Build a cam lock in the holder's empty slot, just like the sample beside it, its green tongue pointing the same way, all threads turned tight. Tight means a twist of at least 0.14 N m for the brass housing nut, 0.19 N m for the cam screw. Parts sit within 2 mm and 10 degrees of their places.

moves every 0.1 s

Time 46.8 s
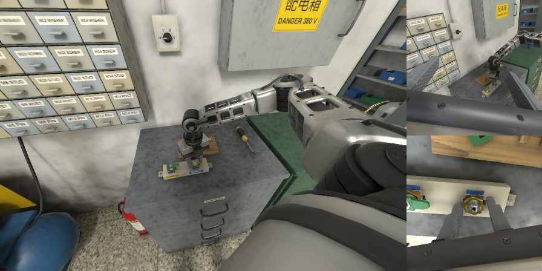C540 R491616341500600500580500560041e558537336 L407497250550507586579537451110e387562182 E463540

R500500500500445500500e500497500
R500500500500444500500
R500501500500444500500
R500501500500445500500e498496501
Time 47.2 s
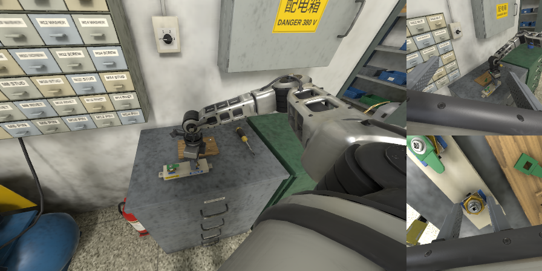C540 R491617341500600500509500600041e558537336 L407498250550507586579537451110e388563182 E463540

R500500500500445500500
R500499500500445500500
R500499500500445500500
R500500500500445500500
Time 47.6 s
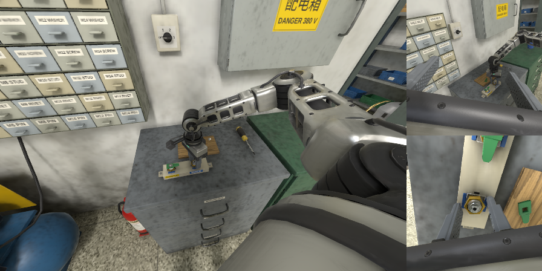C540 R491616341500600500432500573041e558535336 L407497250550507586579537451110e387562182 E463540

R500500500500445500500e500497500
R500500500500445500500
R500500500500445500500
R500501500500449500500
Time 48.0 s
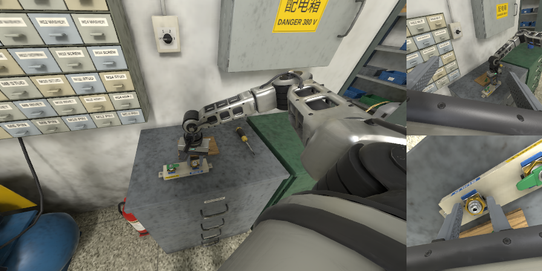C540 R491617341500600500400500500041e558535336 L407498250550507586579537451110e388563182 E463540

R500500500500468500500
hold
R500499500500498500500
R500500500500500500460
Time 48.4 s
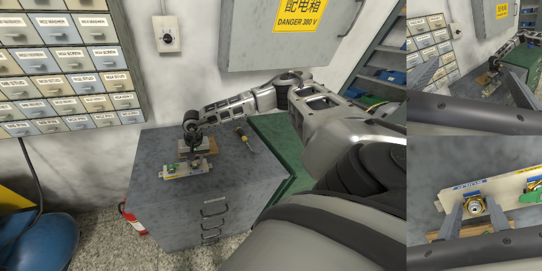C540 R491617341500600500402500480041e558535336 L407498250550507586579537451110e388563182 E463540

R500500500
hold
hold
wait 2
R500500500500523500500e497497501
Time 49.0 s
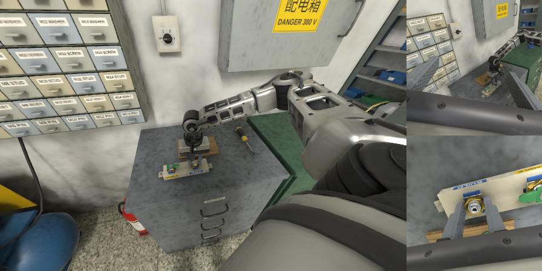C540 R491617341500600500401500485031e558535336 L407497250550507586579537451110e388562182 E463540

R500500500500546500500
R500500500499554500500
R500500500499555500500
R500500500500556500500
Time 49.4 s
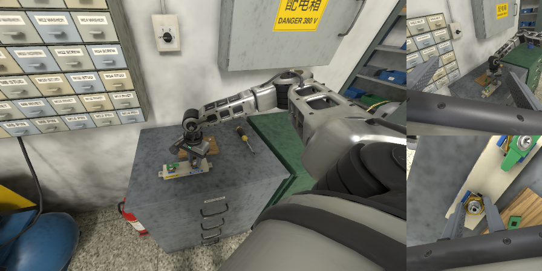C540 R491616341500600500422500562031e558534336 L407497250550507586579537451110e387562182 E463540

R500500500500555500500e499500500
R500500500500555500500
R500500499500555500500
R500500499500555500500
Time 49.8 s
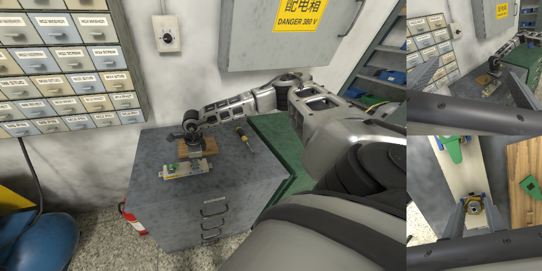C540 R491617341500600501493499600031e558536336 L407497250550507586579537451110e388562182 E463540

R500500499499555500500
R501500499499556500500e500499500
R501500499500556500500
R500500499500555500500
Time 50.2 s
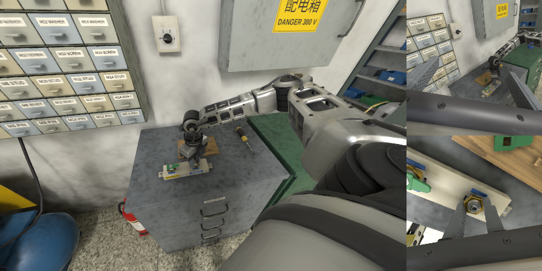C540 R491617341500600500570500571029e558536336 L407498250550507586579537451110e388563182 E463540

R500500500500555500500
R500501500500555500500
R500501500500555500500
R500500500499555500500e501499500
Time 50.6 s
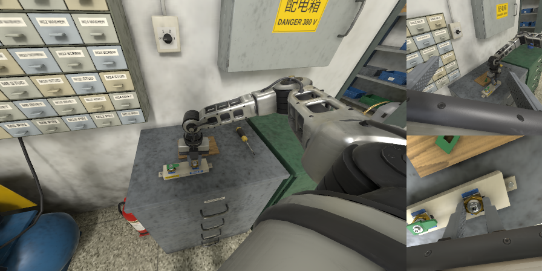C540 R491617341500600500600500496029e559538336 L407498250550507586579537451110e388563182 E463540

R500500500499556500500
R500500500500556500500
R500500500500551500513
R500500500500532500500
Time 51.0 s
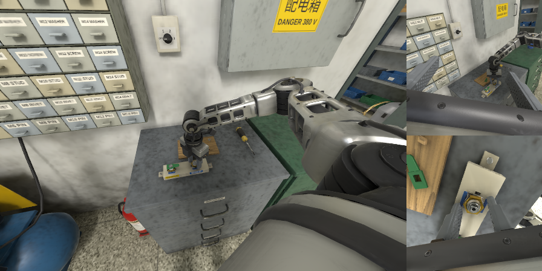C540 R491617341499600500569501428042e559539336 L407497250550507586579537451110e388563182 E463540

hold
hold
R500500500499496500500
R500500500500477500500
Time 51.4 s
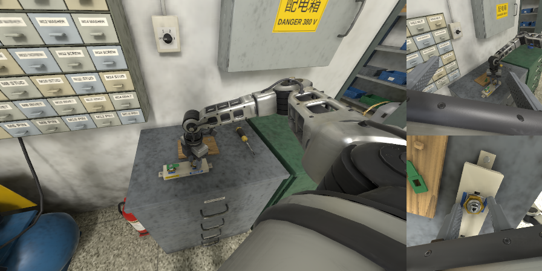C540 R491617341499600500571500429042e559539336 L407497250550507586579537451110e388562182 E463540

R500500500500456500500e498495501
R500500500500446500500
R500500500500445500500
R500501500500445500500
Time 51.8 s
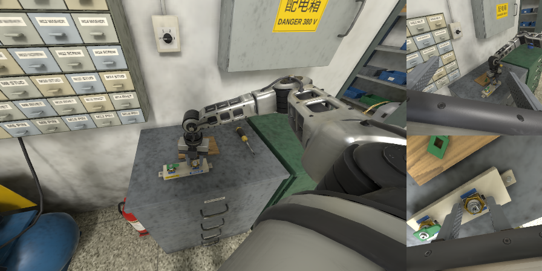C540 R491617341500600500600500501042e559538336 L407497250550507586579537451110e388562182 E463540

R500500500500445500500
R500500500501445500500e498495501
R500500500501445500500
R500499500500445500500
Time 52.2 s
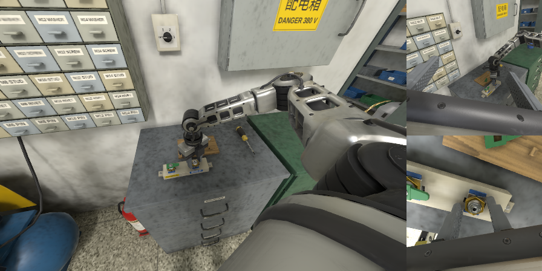C540 R491616341500600501566500575042e558536336 L407496250550507586579537451110e387562182 E463540

R500499500499445500500
R500500500500445500500
R500501500500445500500e500497500
R500500500500445500500
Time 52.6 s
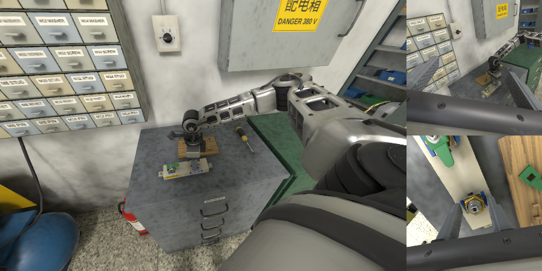C540 R491617341500600500488500599042e558536336 L407497250550507586579537451110e388563182 E463540

R500500500500445500500
R500501500500444500500
R500500500500444500500e498496501
R500500500500445500500
